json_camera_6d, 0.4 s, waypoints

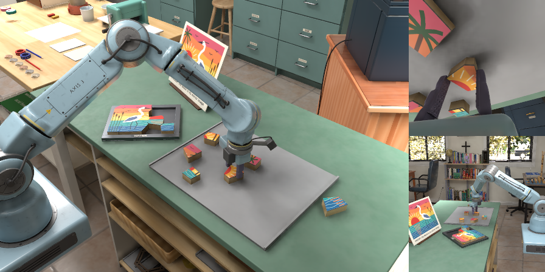R 96 104 1070, 1 81 59, 46 52 -72, 46. Base. Camera 754, -1 -81 -59
{"arm": {"position": [0.096, 0.104, 1.070], "rotation": [0.886, -0.282, 0.368, 0.464, 0.519, -0.718], "gripper": 0.046}, "base": [0.000, 0.000, 0.000]}

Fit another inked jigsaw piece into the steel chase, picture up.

{"arm": {"position": [0.096, 0.102, 1.068], "rotation": [0.886, -0.283, 0.368, 0.464, 0.519, -0.718], "gripper": 0.036}, "base": [0.000, 0.000, 0.000]}
